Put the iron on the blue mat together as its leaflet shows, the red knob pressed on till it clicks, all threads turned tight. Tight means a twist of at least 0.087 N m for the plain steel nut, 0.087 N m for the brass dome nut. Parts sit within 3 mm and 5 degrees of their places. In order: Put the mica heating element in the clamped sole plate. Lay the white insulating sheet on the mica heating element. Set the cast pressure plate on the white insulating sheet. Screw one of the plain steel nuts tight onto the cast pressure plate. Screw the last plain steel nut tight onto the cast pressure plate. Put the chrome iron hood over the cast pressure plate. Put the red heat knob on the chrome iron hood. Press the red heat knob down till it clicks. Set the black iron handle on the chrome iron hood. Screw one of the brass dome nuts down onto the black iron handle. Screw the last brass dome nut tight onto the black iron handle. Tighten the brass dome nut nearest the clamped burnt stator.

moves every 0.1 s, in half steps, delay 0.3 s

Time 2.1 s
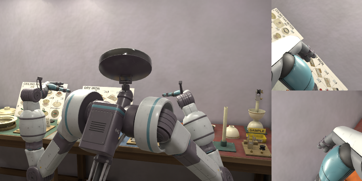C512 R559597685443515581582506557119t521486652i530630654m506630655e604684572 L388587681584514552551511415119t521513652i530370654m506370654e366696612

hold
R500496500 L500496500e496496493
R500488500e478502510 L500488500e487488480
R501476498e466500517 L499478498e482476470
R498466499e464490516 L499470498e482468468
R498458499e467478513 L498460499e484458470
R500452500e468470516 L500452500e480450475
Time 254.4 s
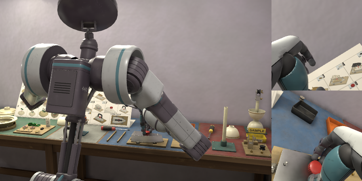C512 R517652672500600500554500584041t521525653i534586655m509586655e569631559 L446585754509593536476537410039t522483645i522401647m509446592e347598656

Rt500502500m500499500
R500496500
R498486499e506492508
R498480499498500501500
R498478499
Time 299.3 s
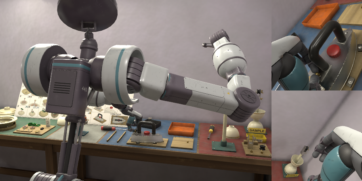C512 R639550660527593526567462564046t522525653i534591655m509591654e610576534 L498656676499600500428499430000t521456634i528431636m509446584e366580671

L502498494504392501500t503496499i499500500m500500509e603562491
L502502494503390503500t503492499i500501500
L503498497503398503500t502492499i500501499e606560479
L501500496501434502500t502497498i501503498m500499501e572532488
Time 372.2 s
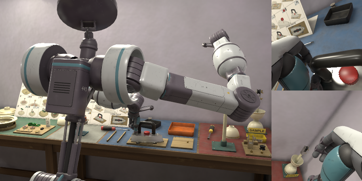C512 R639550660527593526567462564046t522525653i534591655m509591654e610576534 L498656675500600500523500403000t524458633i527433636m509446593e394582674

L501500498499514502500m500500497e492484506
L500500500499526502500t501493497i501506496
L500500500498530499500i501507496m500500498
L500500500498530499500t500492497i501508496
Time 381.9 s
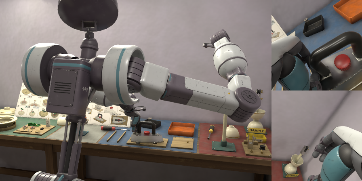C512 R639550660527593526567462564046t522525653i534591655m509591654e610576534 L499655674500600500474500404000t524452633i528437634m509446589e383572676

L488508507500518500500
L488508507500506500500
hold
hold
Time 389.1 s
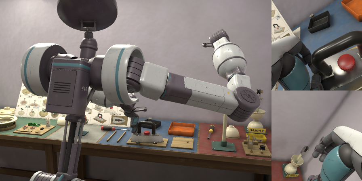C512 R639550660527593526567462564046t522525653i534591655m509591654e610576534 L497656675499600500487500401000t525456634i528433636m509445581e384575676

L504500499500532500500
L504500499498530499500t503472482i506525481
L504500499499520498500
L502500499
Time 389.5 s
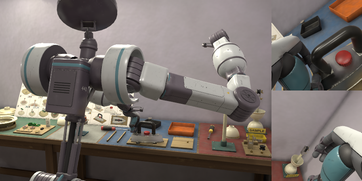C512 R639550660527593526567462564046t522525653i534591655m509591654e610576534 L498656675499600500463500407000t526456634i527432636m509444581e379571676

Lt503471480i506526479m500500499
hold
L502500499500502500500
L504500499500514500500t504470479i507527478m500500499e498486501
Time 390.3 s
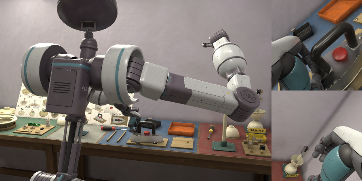C512 R639550660527593526567462564046t522525653i534591655m509591654e610576534 L498656675500600500447500415000t526456634i527432636m509444579e375567676

L504500499500530500500e487478502
L505500497500520500500
hold
hold
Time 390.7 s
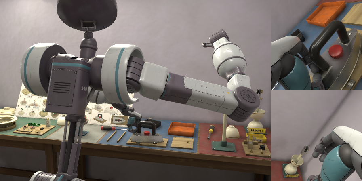C512 R639550660527593526567462564046t522525653i534591655m509591654e610576534 L498656676500600500431500427000t528456634i527432636m509444579e371564676

L500500500500500500500t500470479
hold
hold
L502500499
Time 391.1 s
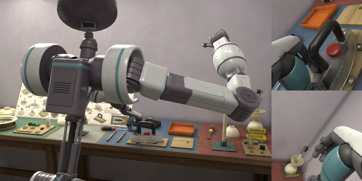C512 R639550660527593526567462564046t522525653i534591655m509591654e610576534 L498656676500600500427500432000t528456634i527432636m509444579e371563676

L500500500
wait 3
Lt501471481
Lt499485492i503514491
L502500499t500501500i500501500
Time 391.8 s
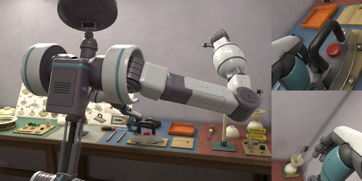C512 R639550660527593526567462564046t522525653i534591655m509591654e610576534 L498656676500600500427500431000t528456634i527432637m509444579e370563676

L503500497i500499500
hold
Lt501501500i500498500
Lt501502500i500498500
Lt500506500i499494500m500500501
Lt498506499i499492499m500501507
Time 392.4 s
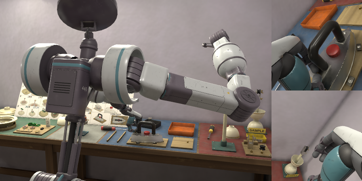C512 R639550660527593526567462564046t522525653i534591655m509591654e610576534 L498656676500600500427500431000t528457634i527431637m509444579e371563676

Lt497503499m500500507
Lt497499499i500497499m500500507
Lt498498500m500500507
Lm500501506
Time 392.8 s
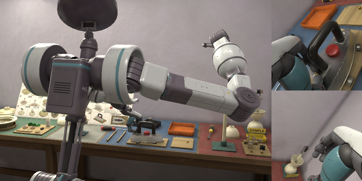C512 R639550660527593526567462564046t522525653i534591655m509591654e610576534 L498656675500600500427500431007t527462634i526425636m509445583e371563676

Lt499499500m500501505
L500498500
L496488501500494500500
L491474502500486500500
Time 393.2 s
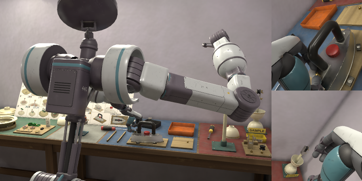C512 R639550660527593526567462564046t522525653i534591655m509591654e610576534 L498656675500600500427500431006t525461633i527423635m509446591e371563676

L482460505500478500500
L473450507500472500500e484480499
L471454508500474500500e484478499
L477462506500478500500e490482499
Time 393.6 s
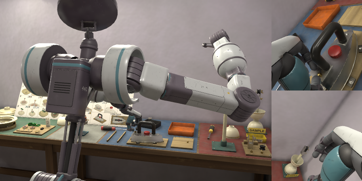C512 R639550660527593526567462564046t522525653i534591655m509591654e610576534 L497652676500600500432500427005t524460633i527423635m509446592e369562676

L485478502499486502500
hold
hold
hold
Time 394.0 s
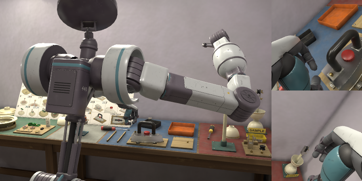C512 R639550660527593526567462564046t522525653i534591655m509591654e610576534 L491643677500600500447500415005t524460633i527423635m509446592e366558676

L500500500500498500500
L505506497500486500500i500501500
L510514495500474500500
L513518491500468500500
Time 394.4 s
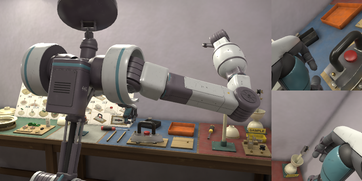C512 R639550660527593526567462564046t522525653i534591655m509591654e610576534 L491643677500600500447500415005t524460633i527423635m509446592e366558676

L515520492502466501500e550528507
L517524492502466501500e557528506
L517530491502470501500e553532503
L517532492500482500500e542528500
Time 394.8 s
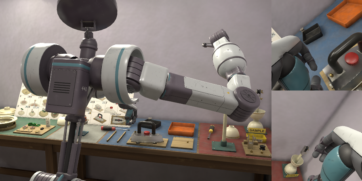C512 R639550660527593526567462564046t522525653i534591655m509591654e610576534 L493646676500600499465500406005t524460633i527424635m509446592e375564677

L514532494499492502500
L509530497
L506524500
L502514499
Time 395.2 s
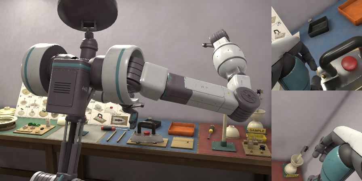C512 R639550660527593526567462564046t522525653i534591655m509591654e610576534 L497652674500600500482500402005t524460633i527424635m509446592e383570677

hold
L500500500
hold
Lt500499500i500501500
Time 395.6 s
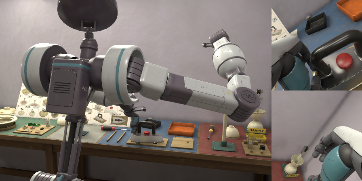C512 R639550660527593526567462564046t522525653i534591655m509591654e610576534 L498656674500600500483500401005t524460633i527424635m509446592e385572677

L499500502501504498500t500498499i500502499
Lt500499500i500501500
L500502500t500496500i500504500
L500504500500498500500i500504501
Lt500496500i501505500
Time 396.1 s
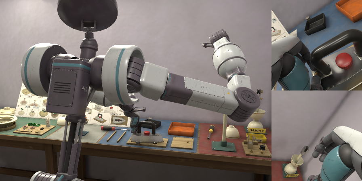C512 R639550660527593526567462564046t522525653i534591655m509591654e610576534 L498656674500600500481500402003t524459633i527425635m509446592e384572677

L500500500500502500500t500497500i501505500
Lt500497500i501506500
L500500500t500497500i500500499
Lt501491495i502510494m500500499
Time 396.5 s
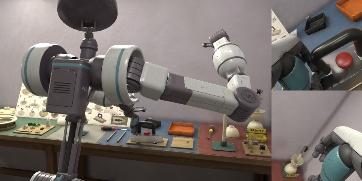C512 R639550660527593526567462564046t522525653i534591655m509591654e610576534 L498657674500600500481500402000t524455633i527430636m509446592e384573677

Lt503480487i504520485m500500496
L500500500500502500500t505472481i506528479
L500500500500510500500m500500496
L502500501500516500500t505471480i506529478m500500496
L502500501500520500500m500500496e487484502
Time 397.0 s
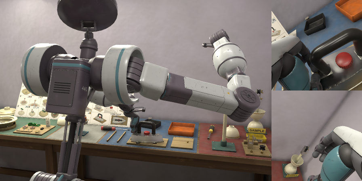C512 R639550660527593526567462564046t522525653i534591655m509591654e610576534 L498657674500600500480500402000t524454633i528430636m509446589e384572677

L502500501500522500500m500500496
L502502501500522500500
L502502501500520500500m500500496
L502502501500512500500
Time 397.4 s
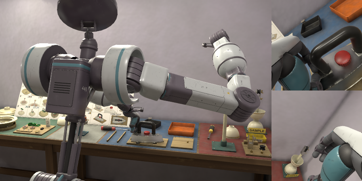C512 R639550660527593526567462564046t522525653i534591655m509591654e610576534 L498656674500600500467500406000t525454634i527430636m509446585e381570677

hold
Lm500499497
hold
L502502501500502500500
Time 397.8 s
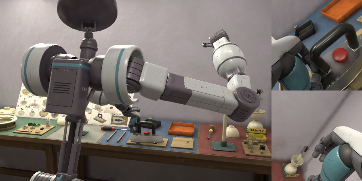C512 R639550660527593526567462564046t522525653i534591655m509591654e610576534 L498656675500600500458500409000t525454634i527430636m509446581e378569677

L502502501500510500500
L502502501500518500500
L502502501500522500500e487482500
L502502501500522500500
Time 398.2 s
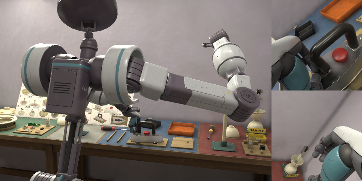C512 R639550660527593526567462564046t522525653i534591655m509591654e610576534 L498656675500600500454500411000t526454634i527430636m509445579e378568677

L502502501500522500500
L502502501498520499500
L502502501498514499500
hold
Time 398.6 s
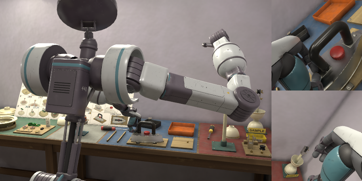C512 R639550660527593526567462564046t522525653i534591655m509591654e610576534 L498656675500600501443501418000t526454634i527430636m509445579e375565677

hold
L502500501
hold
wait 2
Lt501474483i506526481
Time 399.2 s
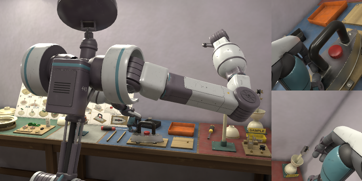C512 R639550660527593526567462564046t522525653i534591655m509591654e610576534 L498656675501600500438500422000t527454634i527430637m509445579e373564677

L502500499t500488494i503512493
Lt500501500i500500501
Li500499500
Lt500501500
Lt500501500i499498500
Lt500503500i499497500
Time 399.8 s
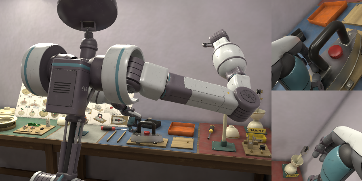C512 R639550660527593526567462564046t522525653i534591655m509591654e610576534 L498656675501600500438500422000t527455634i528430637m509445579e373564677

Lt500506499i499493499m500501503
Lt499505500m500500507
Lt498503500i500497499m500502509
Lt498500500m500501509
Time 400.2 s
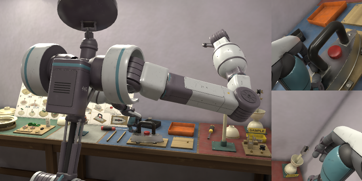C512 R639550660527593526567462564046t522525653i534591655m509591654e610576534 L498656675501600500438500422002t527458634i527426637m509445579e373564677

Lm500500507
Lm500499505
hold
L500498500
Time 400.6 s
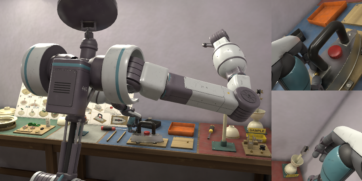C512 R639550660527593526567462564046t522525653i534591655m509591654e610576534 L498656675501600500438500422005t525460634i526423636m509447590e373564677

L496486501500494500500
L491470502500486500500
L482458505500476500500
L471450506499470502500e491478502
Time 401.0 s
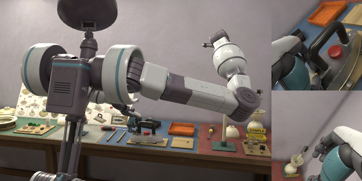C512 R639550660527593526567462564046t522525653i534591655m509591654e610576534 L497654675501600500440500420005t525460634i526423636m509446592e373564677

L471454506499474502500e491476502
L479462506502480501500e494482500
L487482502499488502500
hold
